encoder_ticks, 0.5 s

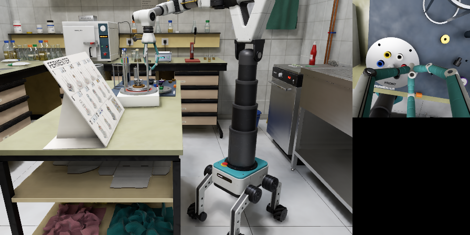R joints 88 97 -102 111 -95 76 -15, 329 -470 958, 0 0 -100, -86 -51 0, 9, tips 0 -9 198, 10 6 198, -11 6 199. Torso joints 458. Base. Camera 1223 869 1157, -60 -74 -30, -77 63 0
3046,3150,883,3317,963,2914,1873,9,0,-9,198,10,6,198,-11,6,199,458,0,0,2048

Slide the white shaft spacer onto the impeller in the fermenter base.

3085,2918,970,3189,1019,3028,1970,7,0,5,193,-10,-5,189,11,-7,189,458,0,0,2048
